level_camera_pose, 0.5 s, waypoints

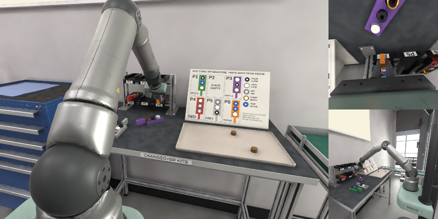R -29 287 938, 13 82 56, -97 0 23, 11. Base. Camera 385, 0 35 94, 100 -1 0
R493572484513582556403500523011 B500500500

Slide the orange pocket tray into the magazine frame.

R493572486513582556403500524027
